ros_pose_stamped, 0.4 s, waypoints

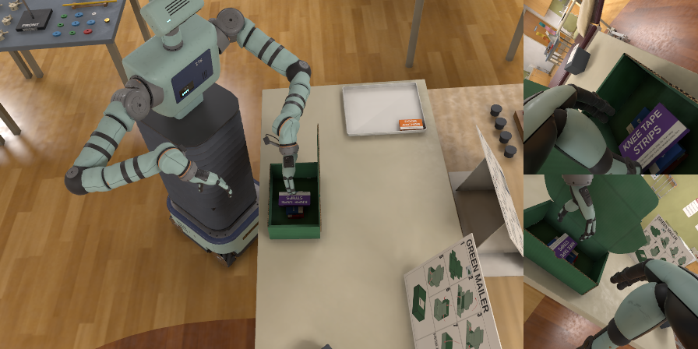R 440 -263 223, 6 3 -100, 88 47 7, 81, tips 13 -10 103, 18 89 104, 3 90 105. L 563 -40 115, 12 5 -99, -63 78 -4, 62, tips 12 -1 104, 18 -76 106, 3 -76 106. Base. Camera 1245 -748 1519, -45 39 -80, 75 65 -11
right_pose: {position: {x: 0.4401, y: -0.2627, z: 0.2234}, orientation: {x: 0.513, y: 0.858, z: 0.031, w: 0.017}}
right_gripper: {position: 0.0806}
right_thumb: {thumb_x: 0.0132, thumb_y: -0.0103, thumb_z: 0.1032}
right_index: {index_x: 0.0181, index_y: 0.0888, index_z: 0.1044}
right_middle: {middle_x: 0.0034, middle_y: 0.0901, middle_z: 0.1050}
left_pose: {position: {x: 0.5626, y: -0.0395, z: 0.1148}, orientation: {x: -0.333, y: 0.941, z: 0.002, w: 0.066}}
left_gripper: {position: 0.0619}
left_thumb: {thumb_x: 0.0120, thumb_y: -0.0013, thumb_z: 0.1044}
left_index: {index_x: 0.0175, index_y: -0.0759, index_z: 0.1055}
left_middle: {middle_x: 0.0030, middle_y: -0.0757, middle_z: 0.1057}
base: {forward: 0.0000, left: 0.0000, turn_left: 0.000}

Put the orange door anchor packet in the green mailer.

right_pose: {position: {x: 0.4399, y: -0.2621, z: 0.2236}, orientation: {x: 0.513, y: 0.858, z: 0.030, w: 0.018}}
right_thumb: {thumb_x: 0.0132, thumb_y: -0.0104, thumb_z: 0.1032}
right_index: {index_x: 0.0182, index_y: 0.0888, index_z: 0.1046}
right_middle: {middle_x: 0.0037, middle_y: 0.0910, middle_z: 0.1053}
left_pose: {position: {x: 0.4997, y: 0.0322, z: 0.1301}, orientation: {x: -0.349, y: 0.935, z: 0.004, w: 0.063}}
left_gripper: {position: 0.0806}
left_thumb: {thumb_x: 0.0131, thumb_y: 0.0191, thumb_z: 0.0994}
left_index: {index_x: 0.0176, index_y: -0.0972, index_z: 0.0996}
left_middle: {middle_x: 0.0030, middle_y: -0.0984, middle_z: 0.1009}
base: {forward: 0.0000, left: 0.0002, turn_left: 0.000}
